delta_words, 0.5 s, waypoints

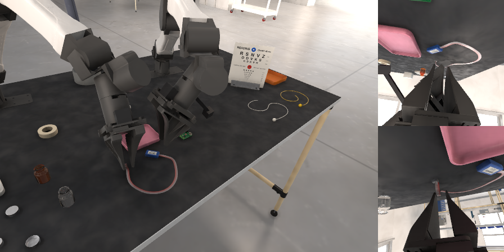R -111 390 375, 33 75 -57, 86 1 51, 18. L -28 361 438, -56 74 -37, 54 0 -84, 22. Camera 418, 5 59 81, 100 -8 0

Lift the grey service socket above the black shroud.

R left 22 up 36 away 21 tipaway 1 ccw 7 tipleft 1 open 18 L down 1 near 1 tipaway 1 ccw 1 close 3
